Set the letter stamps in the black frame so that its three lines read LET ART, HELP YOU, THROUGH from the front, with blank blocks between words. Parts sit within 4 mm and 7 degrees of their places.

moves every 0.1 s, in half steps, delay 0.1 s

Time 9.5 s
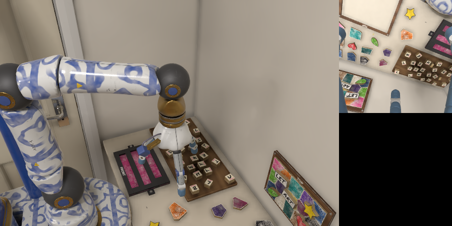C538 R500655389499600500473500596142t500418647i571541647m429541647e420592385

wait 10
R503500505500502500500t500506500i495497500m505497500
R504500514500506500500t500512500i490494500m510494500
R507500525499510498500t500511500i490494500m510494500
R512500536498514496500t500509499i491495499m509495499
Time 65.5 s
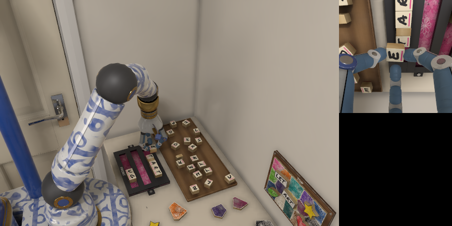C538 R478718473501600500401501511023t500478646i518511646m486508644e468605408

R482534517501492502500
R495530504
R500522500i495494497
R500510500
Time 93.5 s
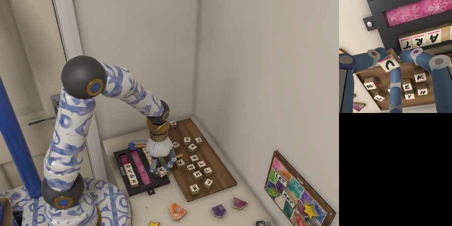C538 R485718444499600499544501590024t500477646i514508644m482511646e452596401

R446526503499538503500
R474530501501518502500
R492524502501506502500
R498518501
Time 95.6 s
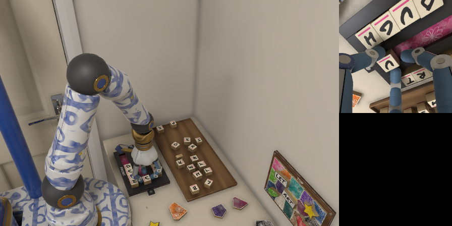C538 R475728444498600499563502578029t500474647i516509644m480512647e453598406

R499494498t500501500i505503502
R499486498
R501478502m499500500
R505474511500496500500t500499500i503502501m498501500
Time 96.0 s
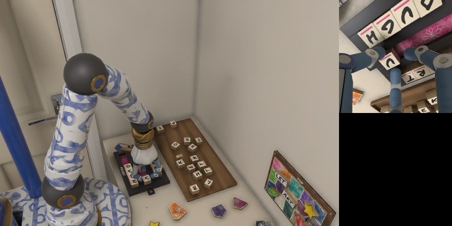C538 R475726444498600499563502578033t500475647i520512646m478513647e452597405

R517476532500488500500
R532480555500480500500
R550488583500472500500
R561496602500464500500
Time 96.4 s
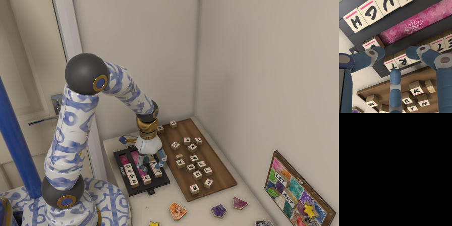C538 R480721453498600499554502584037t500474647i523513647m477514647e453597406

R567504610500460500500
R568508612502460499500
R561512602502464499500e566562551
R550512585502470499500
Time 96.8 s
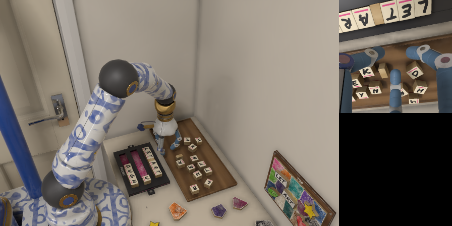C538 R495723479498600498525502597037t500474647i523513647m477514647e471611420

R533510557503480496500
R517508532503490496500
R506504513502496499500
hold
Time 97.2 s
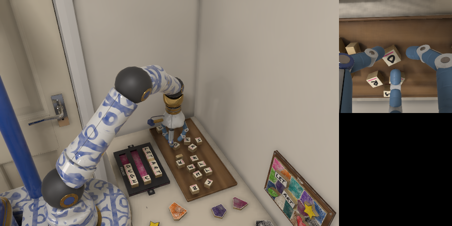C538 R500724487498600499516502599037t500474647i523513647m477514647e476617424

hold
hold
R500504500501500497500
R498510501
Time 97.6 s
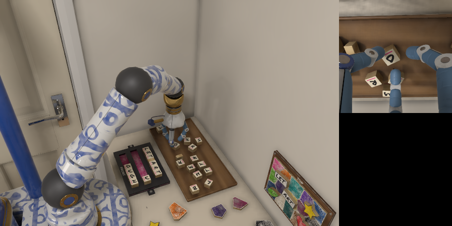C538 R500724487499600499515501599037t500474647i523513647m477514647e476617425

R498516501
R498518501t500503500i498499500m503498500
R499514498t500505500i496498500m505497500
R499508498t500505500
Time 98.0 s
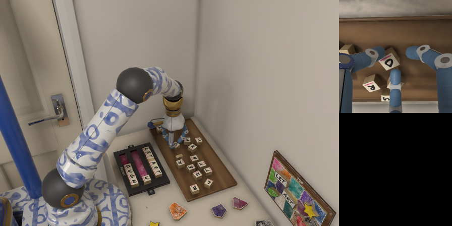C538 R500728488499600499515501599035t500475647i522513647m478513647e476618426

Rt500503499i496498499m504498499
Rt500504498i495497497m505496497
Ri496497498
Rt500505499i496497499m505495498
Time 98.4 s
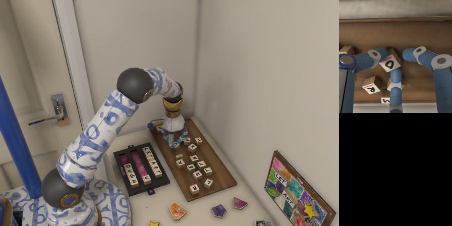C538 R500729487500600499515501599026t500478646i517510645m481512646e476619426

hold
Ri498499500
R500498500
R500490500
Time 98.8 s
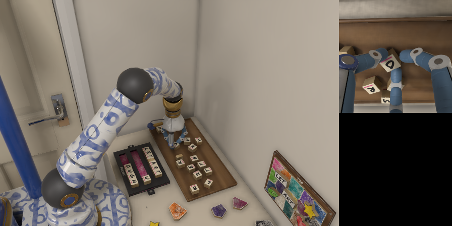C538 R500729487499600499515501599023t500479647i514508645m482512647e476619426

R500478500t500503498i501501500m503495498
R498464496502502499500t500502499i502502501m502496499
R493458490500504500500i503502501m501496499
R478460471500512500500t500504499i501500500m503495498
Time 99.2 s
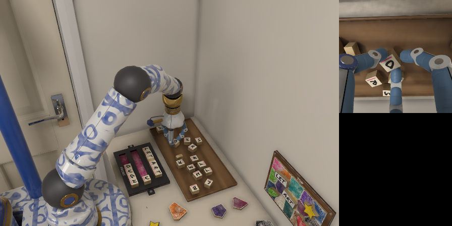C538 R500723487500600500516500599025t500478646i515509645m481512647e475616424

R462466452501520502500i499499499
R444478427501530502500i498499499m505495497
R431492409498538501500t500504498
R424498399498540501500m504495498
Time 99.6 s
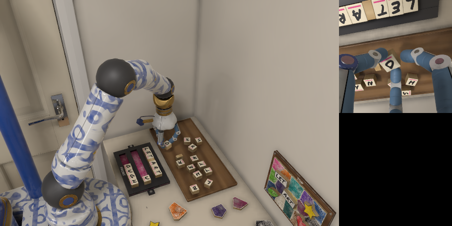C538 R490717475500600501533500594024t500478647i514508644m482512646e466607416

R424502399499540503500
R433510412499536503500
R449518433499528503500
R470526459497518504500
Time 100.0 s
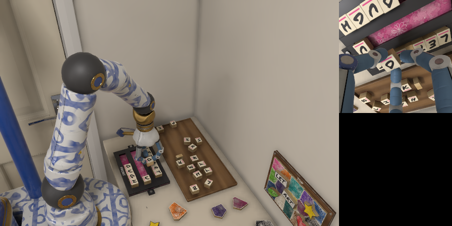C538 R475719455500600501558500582024t500479646i514508644m482512646e451597406

R484528481
R495526494498502501500
R498518496
R499508498
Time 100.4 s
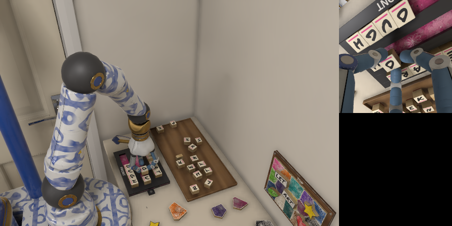C538 R472724451499600500563501578024t500479646i514508644m482512646e450597406

hold
hold
R500502500
R501506497
R501510497m503494498
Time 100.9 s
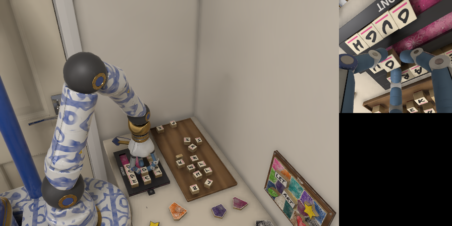C538 R472725450499600499562501578024t500479646i514508644m482512646e451597407

R499512498499500498500
R501510497
R502508495t500503499m502496499
R504504494t500501500m501499500
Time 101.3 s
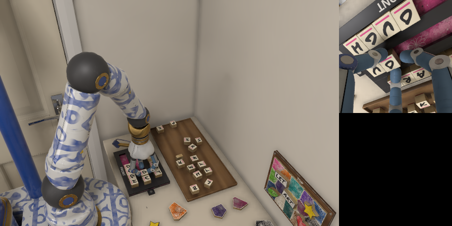C538 R472727450499600499563501578024t500478646i514508644m481511646e453598408

R502502495t500499500i501500500m500501500
Rt500499500i501501500m499501500
Rt500498499i502501500m498501499
R500500500i503502500
Rt500498500m498500500
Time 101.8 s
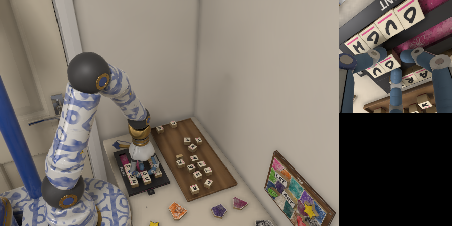C538 R473728449499600499562501578027t500477646i515509644m480513647e453598408

Ri504502501
R500492500i504502502
R500484500i504502502
R504476500500504500500i503502501
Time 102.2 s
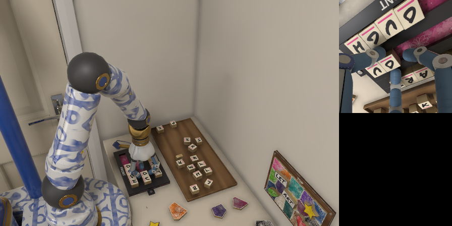C538 R473727449499600499562501578032t500475646i519511645m478513647e453598408

R514472502498510501500t500498500i504502501m498501500
R540474506496530500500
R570478509491554500500
R604488515488580499500
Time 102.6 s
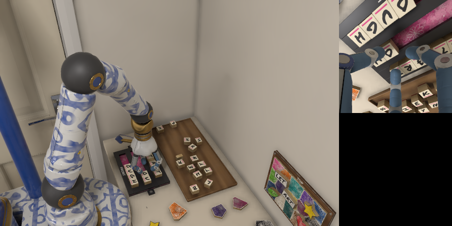C538 R477722449499600498571502571037t500474646i523513647m477514647e451597406

R630498519484600494500
R644504519482608491500
R642508520482608486500
R627512518483598483500
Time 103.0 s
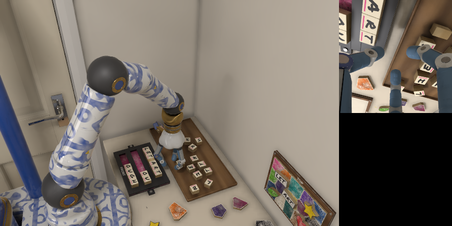C538 R502721453497599488599505510038t500473646i524513647m476514647e464605415

R606514515485582483500
R573510510491556486500
R540508506496530491500
R517504503497512495500e509510505
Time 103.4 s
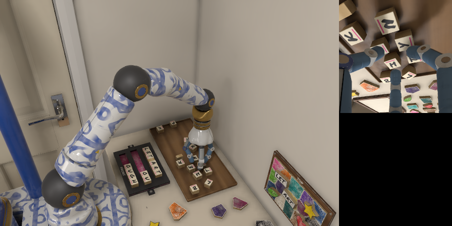C538 R525723456496598479587493451038t500473646i524513647m476514647e475618426

Re504502498
R500500500501500497500
hold
hold
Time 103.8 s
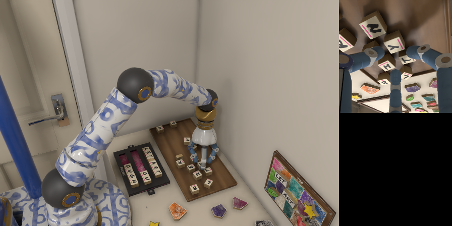C538 R527724457497598478584491446038t500473646i524513647m476514647e476619427

R500504500
R498512501498500501500
R498516501
R500516500t500502500i497499500m502498500
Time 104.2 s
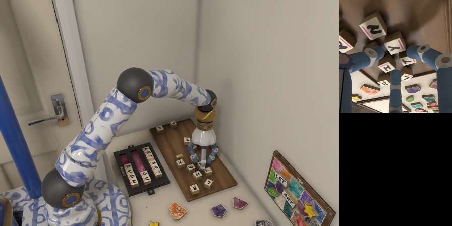C538 R527725457497597478584490447038t500473646i524513647m476514647e476619427

R499514498t500504500i495498500m504497500
R500510500t500504500
Rt500501500i498499499m501499499
Rt500503499i495496498m505498498
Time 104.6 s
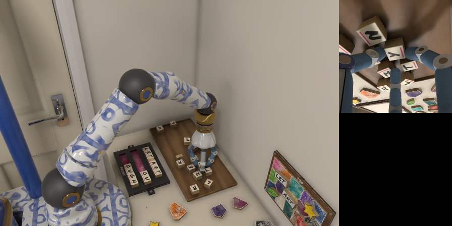C538 R527728457497597478584490447032t500476646i520512647m479512647e477621428

Rm504498498
Rt500504499i495496498m505498499
Rt500505498m503498499
hold
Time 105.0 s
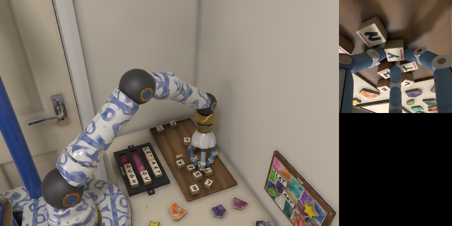C538 R527728457497597478584490447027t500476646i518512646m483510645e477621428

Ri497495499
R500492500t500504499
R500482500500498500500
R496472502500496500500
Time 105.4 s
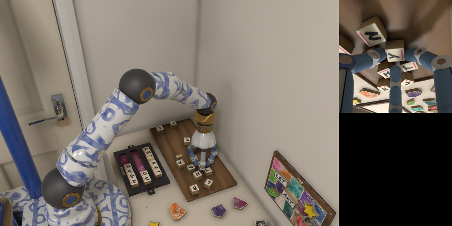C538 R527727457497597478584490447025t500477646i518512647m485509644e477621428

R494466505500490500500
R482466519503470501500
R468472535505446502500i498494498
R451484551505420502500
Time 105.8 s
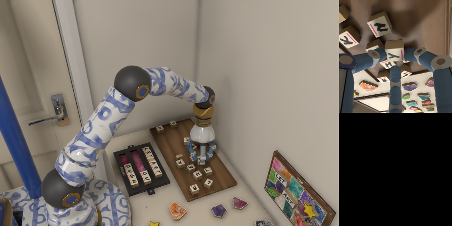C538 R525721459499598478589491456025t500477646i517512647m485509644e474617426

R439494564505400502500
R435498568501390502500
R436500567499392498500
R447508558498410496500
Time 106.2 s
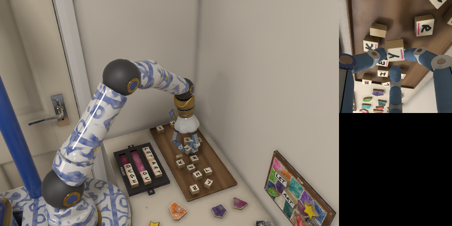C538 R514719471511598485597493524025t500477646i518512647m485509644e467612426

R459516544496432497500
R476524524496460497500
R490526511499482498500
R496522502
